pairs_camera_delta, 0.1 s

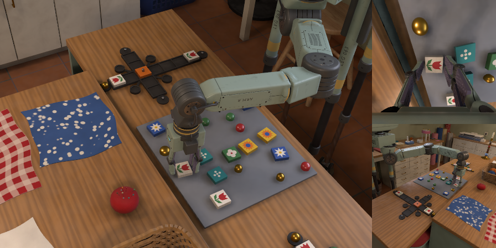R -7 109 1306, -5 69 73, 94 -21 26, 48. Camera 1054, 5 -69 -73

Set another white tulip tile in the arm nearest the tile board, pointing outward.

grip=-40
